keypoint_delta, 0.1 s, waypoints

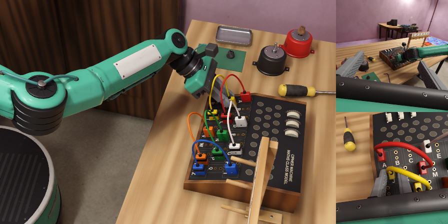R 172 851 873, 74 64 -19, -25 0 -97, 22. L -78 560 1283, 62 7 -78, -79 6 -61, 110. Camera 925, 2 72 69, 100 -2 0

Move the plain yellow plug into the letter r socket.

R506505499501500499501500499 L500499500501501499501501499
